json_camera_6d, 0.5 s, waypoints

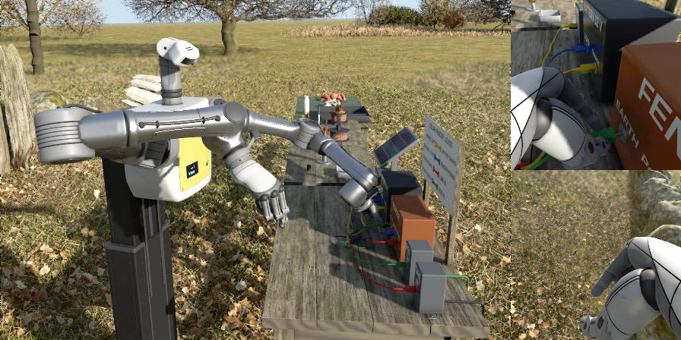R 45 112 1124, 22 88 43, 60 22 -77, 17, tips 15 28 134, 16 74 136, 7 47 80, -11 43 71. L 478 199 1865, 60 77 21, -5 29 -95, 2, tips 16 -38 133, 17 -63 135, 7 -48 68, -11 -47 60. Base. Camera 812, -2 -96 -29
{"right": {"position": [0.045, 0.112, 1.124], "rotation": [0.770, -0.426, 0.475, 0.598, 0.222, -0.770], "gripper": 0.017, "thumb": [0.015, 0.028, 0.134], "index": [0.016, 0.074, 0.136], "middle": [0.007, 0.047, 0.080], "ring": [-0.011, 0.043, 0.071]}, "left": {"position": [0.478, 0.199, 1.865], "rotation": [0.799, -0.563, -0.212, -0.046, 0.295, -0.954], "gripper": 0.002, "thumb": [0.016, -0.038, 0.133], "index": [0.017, -0.063, 0.135], "middle": [0.007, -0.048, 0.068], "ring": [-0.011, -0.047, 0.060]}, "base": [0.000, 0.000, 0.000]}

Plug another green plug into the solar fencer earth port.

{"right": {"position": [0.045, 0.112, 1.124], "rotation": [0.770, -0.425, 0.475, 0.598, 0.223, -0.770], "gripper": 0.016, "thumb": [0.015, 0.027, 0.134], "index": [0.016, 0.074, 0.136], "middle": [0.007, 0.047, 0.079], "ring": [-0.011, 0.043, 0.071]}, "left": {"position": [0.496, 0.200, 1.863], "rotation": [0.796, -0.567, -0.214, -0.047, 0.294, -0.955], "gripper": 0.000, "thumb": [0.020, -0.072, 0.117], "index": [0.024, -0.029, 0.117], "middle": [0.007, -0.048, 0.068], "ring": [-0.011, -0.046, 0.060]}, "base": [0.000, 0.000, 0.000]}
